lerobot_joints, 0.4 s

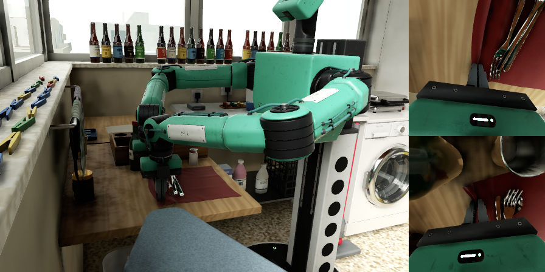R joints 87 24 -101 93 -94 78 -16, 592 -65 13, 1 0 -100, -100 7 -1, 7. L joints 84 29 -96 94 84 -80 -29, 602 105 13, 0 -1 -100, -100 7 0, 2. Torso joints 591. Camera 828 925 450, -38 -88 -28, -92 39 3
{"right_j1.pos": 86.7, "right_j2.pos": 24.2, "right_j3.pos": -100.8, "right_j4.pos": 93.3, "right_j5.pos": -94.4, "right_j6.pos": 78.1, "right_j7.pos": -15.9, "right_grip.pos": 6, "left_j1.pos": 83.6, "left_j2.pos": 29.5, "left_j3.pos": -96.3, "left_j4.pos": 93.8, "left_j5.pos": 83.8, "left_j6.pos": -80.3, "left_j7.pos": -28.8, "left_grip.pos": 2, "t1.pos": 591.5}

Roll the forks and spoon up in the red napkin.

{"right_j1.pos": 88.6, "right_j2.pos": 25.7, "right_j3.pos": -101.1, "right_j4.pos": 98.7, "right_j5.pos": -98.7, "right_j6.pos": 77.4, "right_j7.pos": -11.1, "right_grip.pos": 5, "left_j1.pos": 85.0, "left_j2.pos": 31.3, "left_j3.pos": -96.5, "left_j4.pos": 99.6, "left_j5.pos": 78.9, "left_j6.pos": -79.1, "left_j7.pos": -24.1, "left_grip.pos": 3, "t1.pos": 591.4}
